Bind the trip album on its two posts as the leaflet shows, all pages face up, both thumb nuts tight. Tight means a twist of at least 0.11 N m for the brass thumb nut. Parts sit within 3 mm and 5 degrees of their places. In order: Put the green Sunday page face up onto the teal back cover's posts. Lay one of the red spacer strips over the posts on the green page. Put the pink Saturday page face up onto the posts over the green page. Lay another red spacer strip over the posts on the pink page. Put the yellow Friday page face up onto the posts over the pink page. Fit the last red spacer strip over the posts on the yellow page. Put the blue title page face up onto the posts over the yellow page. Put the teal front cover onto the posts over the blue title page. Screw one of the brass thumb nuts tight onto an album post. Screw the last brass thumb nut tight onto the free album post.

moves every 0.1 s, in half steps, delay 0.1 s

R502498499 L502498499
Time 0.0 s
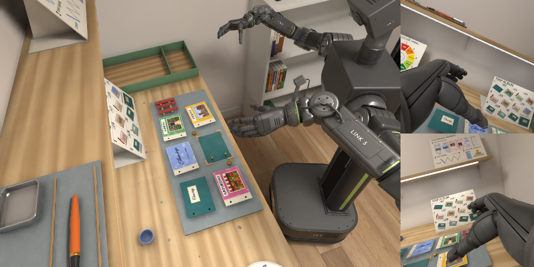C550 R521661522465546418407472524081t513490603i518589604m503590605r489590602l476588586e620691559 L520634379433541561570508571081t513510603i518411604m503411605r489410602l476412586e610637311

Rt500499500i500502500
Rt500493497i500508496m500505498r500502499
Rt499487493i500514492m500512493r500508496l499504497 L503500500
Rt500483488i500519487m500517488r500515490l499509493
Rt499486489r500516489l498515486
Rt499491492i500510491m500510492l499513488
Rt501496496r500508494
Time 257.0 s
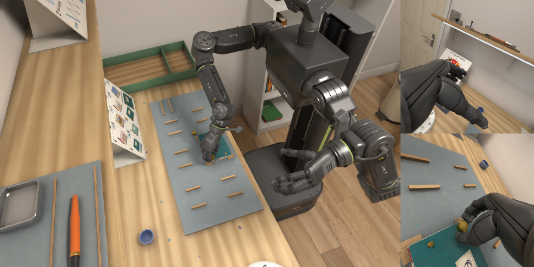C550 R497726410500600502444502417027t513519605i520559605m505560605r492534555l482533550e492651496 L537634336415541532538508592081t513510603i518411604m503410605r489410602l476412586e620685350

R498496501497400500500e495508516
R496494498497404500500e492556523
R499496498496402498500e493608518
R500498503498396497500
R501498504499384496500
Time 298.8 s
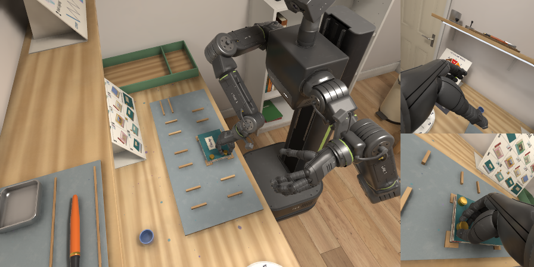C550 R510726414499600500401499513013t513525605i521549606m505552605r492536547l482535542e509640469 L537634336415541532538508592081t513510603i518411604m503410605r489410602l476412586e620685350

Rt502512497i498493498m500495498
Rt501505499i499497499m500498499
Rt500499500i500501500m500501500
Rt500499500m500501500
Rt500498500i500501500m500501500
Rt500498500i500502500m500502500
Rt500496500i500505500m500504500
Rt500495500i499509499m500506500r500498502l500500502
Rt500497500i499507500m500504500r500498505l501498503
Ri499503500r500499504l500498505
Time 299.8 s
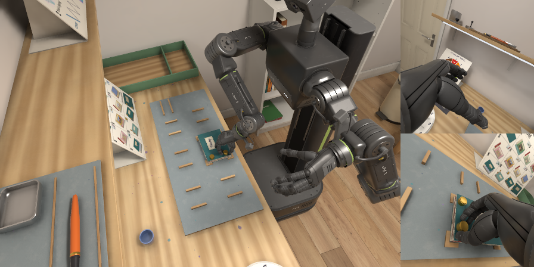C550 R510725414499600500401499513024t513520605i521556606m505557606r492535547l482535543e509640469 L537634336415541532538508592081t513510603i518411604m503410605r489410602l476412586e620685350

Rr500500503l500499503
R502498503500488500500r500500502l500500502
R502498503500470500500t500501500l500500501e483504520
R502500503502436499500r500500502l500500501e455522550
R500500503500402497500l500500501e430550583
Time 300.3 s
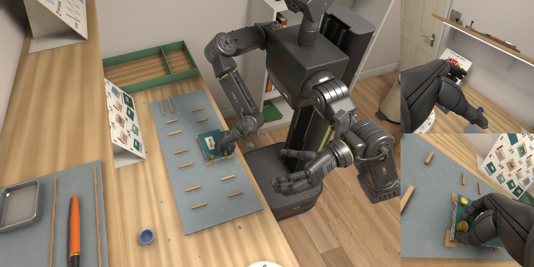C550 R510725414499600500400499507028t513519605i520559606m505559606r492534552l482533547e508640470 L537634335415541532538508592081t513510603i518411604m503410605r489410602l476412586e620685350

R500500503499378498500r500500502l501500501e420564610
R500500503497368500500r500500502l501500501
R501498504498366501500l500500501
R502498503498364501500l500500501e466504592
R502498503500366500500l500500501e475502578
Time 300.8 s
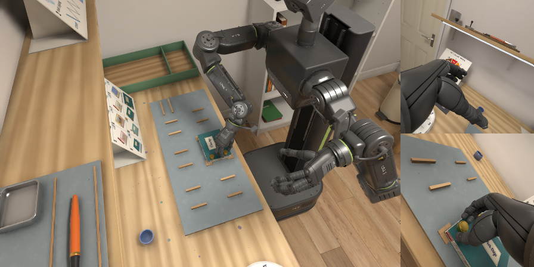C550 R510726414500600501429501430027t513520605i520559606m505559606r492534555l482533549e494648490 L537634336415541532538508592081t513510603i518411604m503410605r489410602l476412586e620685350

R502500506500370497500e490480547
R499498506498384497500
R497494500496404498500e504474499
R495492494494422499500
R498496497496426498500
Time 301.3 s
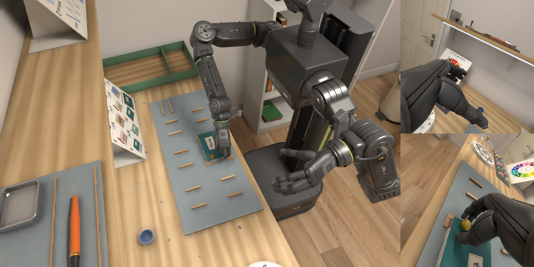C550 R511726415499600502512502401027t513520605i520559606m505559605r492534555l482533550e492642499 L537634336415541532538508592081t513510603i518411604m503410605r489410602l476412586e620685350

R498498501499410498500
R501500504499388498500
R502498503499372498500e515594449
R504498502499368496500
R506496501499400496500
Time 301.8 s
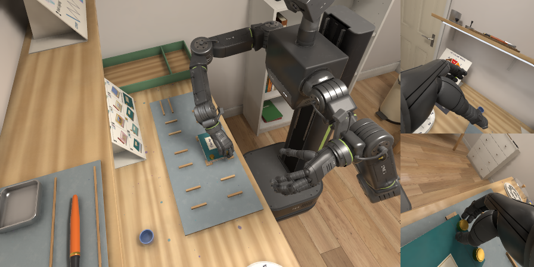C550 R510726415499600501574502433027t513520605i520559606m505559606r492534555l482533550e491663500 L537634336415541532538508592081t513510603i518411604m503410605r489410602l476412586e620685350

R504498502499444498500
R502498503
hold
R501498502501498502500
hold
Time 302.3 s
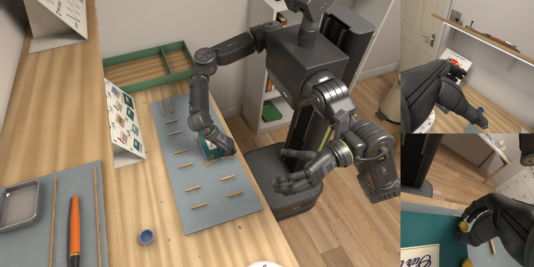C550 R510725415500600500596500471027t513520605i520559606m505559606r492534555l482533550e494668491 L537634336415541532538508592081t513510603i518411604m503410605r489410602l476412586e620685350

hold
hold
Rt500505500i500493500m500495500
Rt500506500
Rt500506500i500492500m500494500
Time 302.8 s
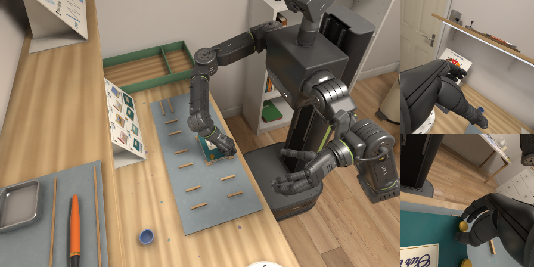C550 R510725414500600500596500472025t513521605i520558606m505558606r492534555l482533550e494668490 L537634335415541532538508592081t513510603i518411604m503410605r489410602l476412586e620685350

Rt500505500i500492500m500494500
Rt500500499i500497499m500494499
Rt500503499i500496498m500499499
Rt500509498i499494498m500498499r500500499
Rt501514497i499493498m500496498r500500497l500500498
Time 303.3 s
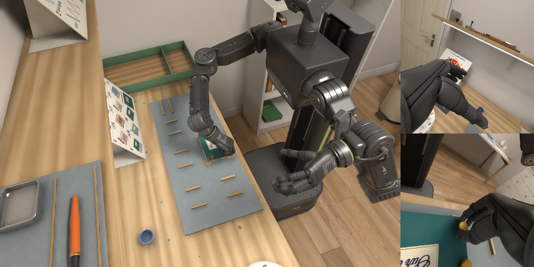C550 R511725414500600500596500471015t513523605i520551606m505552606r492534555l482533550e494668490 L537634335415541532538508592081t513510603i518411604m503410605r489410602l476412586e620685350

R500500503498516501500t501512497l501500498e494494509
R501500502498554501500i498493498
R501500502498592501500r500500498l501500498e475468568
R500498503498614501500t501512496i498492497r500500498
R501498504497616500500t502513496i498491497m500495498r500500498l500500498e485420551
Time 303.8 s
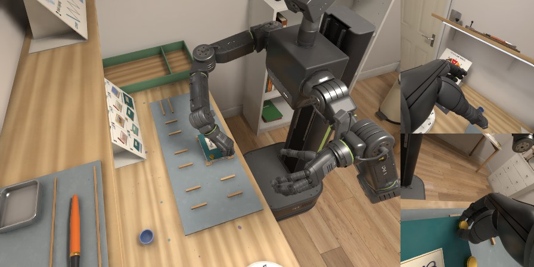C550 R510726414499600500589501455013t513526605i521551606m505551605r492534553l483533548e492665496 L537634335415541532538508592081t513510603i518411604m503410605r489410602l476412586e620685350

R501498502496600498500t502514496i498490497r500500498l500500498 Le506498501
R501498502496582498500m500494498r500500498
R501498502499572498500r500500498l500500498e524388468
R502500503499568498500t502515495r500501498l500501498e520424473
R504500505500570497500e501490502
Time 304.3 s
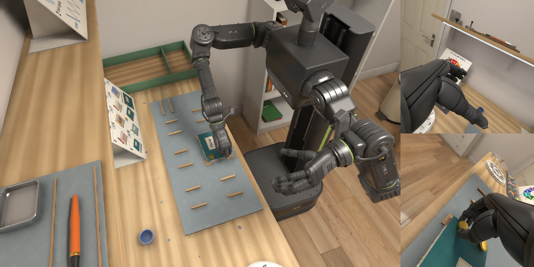C550 R510726414499600500529501404012t513526605i521550606m505551605r492534549l482533545e492645500 L537634336415541532538508592081t513510603i518411604m503410605r489410602l476412586e621684350

R502500503499572498500
R500498503498580501500
R498498501497596502500t504514496m500493497r499501499l500501499
R500498500498612501500
R500498500498622501500e515540439
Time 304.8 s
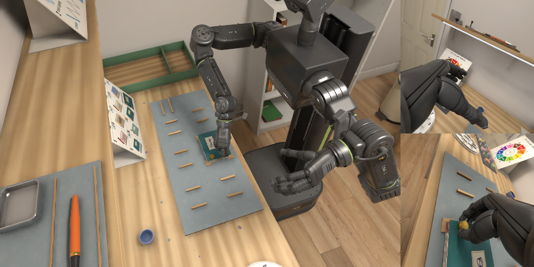C550 R510726415500600501474501404012t512527604i521550606m505552606r492535548l482534543e491649500 L537634336415541532538508592081t513510603i518411604m503410605r489410602l476412586e621684350

R501498502498626501500e528510416
R501498502500626503500e542484398
R501498502500626503500e561446384
R502498503501626502500e586418373
R502496503501614502500e592418386
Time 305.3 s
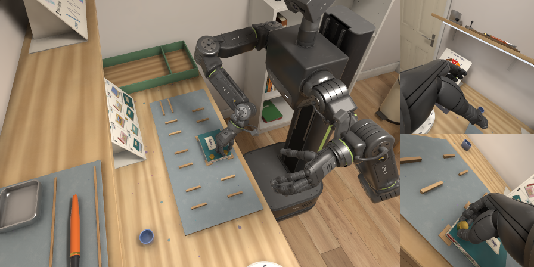C550 R510726414501600500408501462012t512526605i521550606m505551605r491536547l482535543e497651484 L537634336415541532538508592081t513510603i518411604m503410605r489410602l476412586e621684350

R502496503501578502500t505515495r500501500
hold
hold
Rt504514496
Rt503511497i498492497m500496498
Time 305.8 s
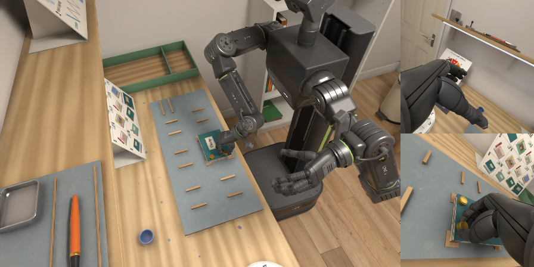C550 R510726414500600500401500513012t513526605i521550606m505551605r491536547l482535543e508640470 L537634335415541532538508592081t513510603i518411604m503410605r489410602l476412586e621684350

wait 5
Rt502507498i498495498m500498499
Rt500502500i500499500m500499500
Rt500499500i500501500m500501500
Rt500499500i500501500m500501500
Rt500498500i500502500m500502500
Rt500497500i500502500m500503500
Rt500494500i500509499m500507500r500500501l500500501
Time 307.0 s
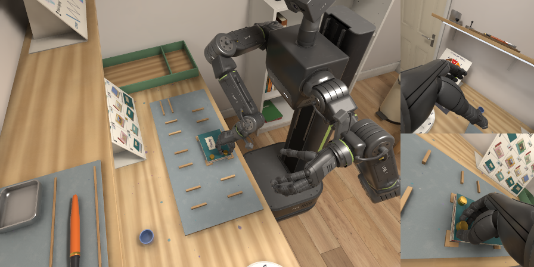C550 R510725414500600500401500513017t513523605i521553606m505554606r491536547l482535542e508640470 L537634335415541532538508592081t513510603i518411604m503410605r489410602l476412586e621684350

Rt500496500i499507499r500498505l500498504
Ri499505499m500503499r500499503l500499503
Ri499501500r500498505l501499505
R502498503500496500500r500499504
R502498503500482500500i500499500r500499504l501499503
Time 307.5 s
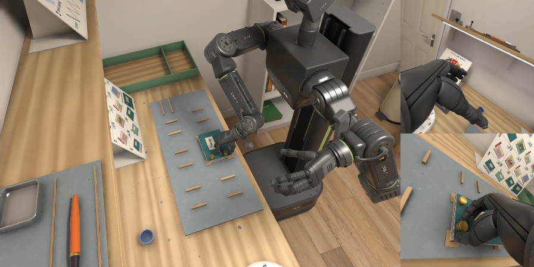C550 R510725414500600500401500513028t513519605i520560605m505559605r491534552l482533547e508640470 L537634335415541532538508592081t513510603i518411604m503410605r489410602l476412586e621684350

R502500503500458500500t500501500m500500501e476508528
R501500504500422500500l500500501e446534562
R501500504500392500500l500500501e421562599
R501500504500374500500e425556611
R500498503498366501500
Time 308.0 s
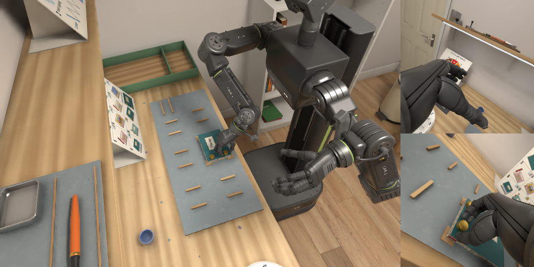C550 R511726415501600501406501465027t513520605i520559605m505559606r492534555l482533550e501644479 L537634335415541532538508592081t513510603i518411604m503410605r489410602l476412586e621684350

R501498502498364501500e457514601
R502498503500364500500
R502500506500366497500e481492566
R502500506499372496500
R497496502496390498500e507460502
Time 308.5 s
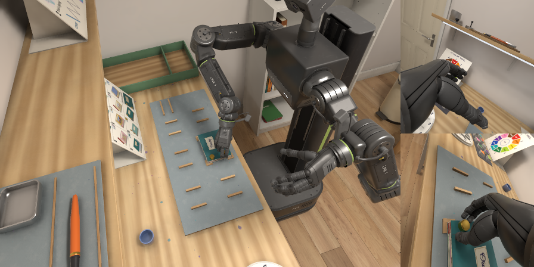C550 R511726415499600503479503402027t513520605i520559605m505559606r492534555l482533550e492647498 L537634336415541532538508592081t513510603i518411604m503410605r489410602l476412586e621684350

R495492496494412499500
R496494495494424499500
R499498498498420497500
R500498503499400498500
R501498504499380498500e506608474
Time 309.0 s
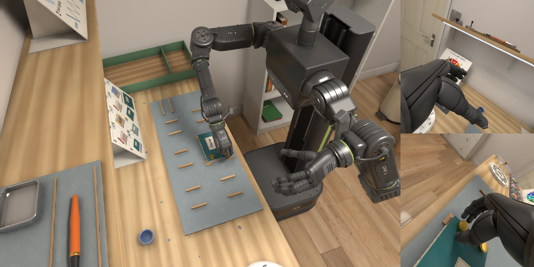C550 R510726414499600501545502411027t513520605i520559605m505559606r492534555l482533550e490650502 L537634336415541532538508592081t513510603i518411604m503410605r489410602l476412586e621684350

R502498503499368498500
R506498501499380496500
R506498501499420496500e524522438
R504498502
hold
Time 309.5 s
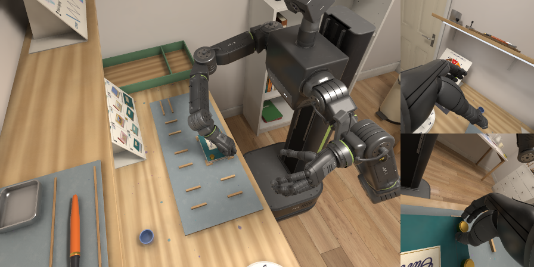C550 R511725414501600500595499469027t513520605i520559605m505559606r492534555l482533550e494667492 L537634335415541532538508592081t513510603i518411604m503410605r489410602l476412586e621684350

R500498503500498503500
hold
Rt500503500i500498500m500498500
Rt500506500i500495500m500494500
Rt500506500i500495500
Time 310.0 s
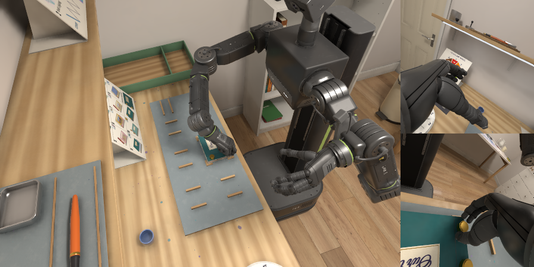C550 R511725415500600500596500471026t513520605i520559605m505559606r492534555l482533550e494666491 L537634336415541532538508592081t513510603i518411604m503410605r489410602l476412586e621684350

Rt500506500i500495500m500494500
Rt500501500i500494500m500494500
Rt500500499i500494500m500499499
Rt500503499i500498500m500498499
Rt501510498i499498499m500496498
Rt501515496i499497498m500494498r500500498l500500498
